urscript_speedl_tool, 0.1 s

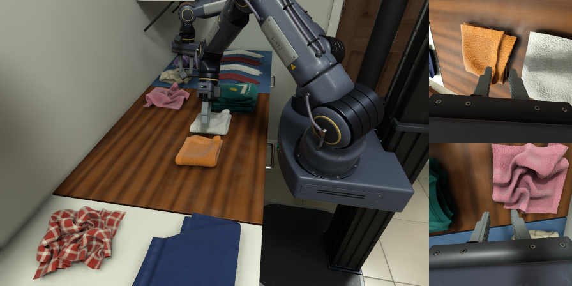R -134 423 1078, -11 99 -3, -97 -10 21, 34. L -42 470 748, -9 87 -48, 18 49 85, 29. Base. Camera 1349, -2 61 80, 100 3 0

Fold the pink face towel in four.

speedl(in_tool([0.000, 0.000, 0.000, 0.00, 0.00, 0.00]), a=5) # right
rq_move(176) # right
speedl(in_tool([0.019, 0.013, -0.017, -0.09, 0.05, 0.17]), a=5) # left
rq_move(188) # left
set_base([0.000, 0.000, 0.00])
